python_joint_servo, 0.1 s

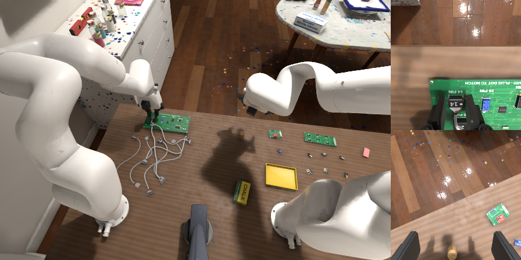R joints 59 -15 -36 147 -57 39 95, 470 -223 160, 44 -24 -87, -49 -87 0, 89. L joints 15 14 -4 132 2 34 4, 507 246 50, 0 0 -100, -9 -100 0, 27. Camera -89 4 796, 56 3 -83, 6 -100 0
right.servo_j([1.022, -0.261, -0.630, 2.570, -0.989, 0.678, 1.655])
right.gripper.move(0.089)
left.servo_j([0.254, 0.252, -0.067, 2.302, 0.031, 0.586, 0.071])
left.gripper.move(0.027)

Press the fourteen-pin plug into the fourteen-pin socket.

left.servo_j([0.254, 0.257, -0.067, 2.303, 0.032, 0.580, 0.071])
